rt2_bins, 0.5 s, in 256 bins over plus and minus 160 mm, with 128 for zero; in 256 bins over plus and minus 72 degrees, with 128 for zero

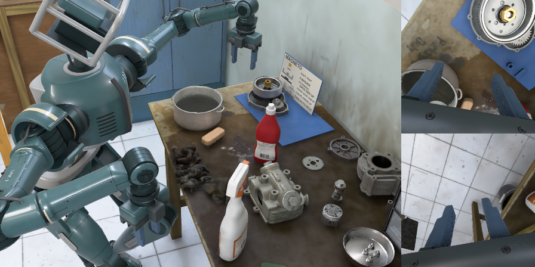R 388 -315 178, 1 0 -100, 25 97 0, 40. L 345 507 197, 0 -1 -100, 96 -27 0, 70. Base. Camera 762 -902 1001, -30 73 -61, 92 38 0

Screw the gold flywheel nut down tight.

1 128 128 128 128 128 128 163 128 128 128 128 128 128 93 128 128 128
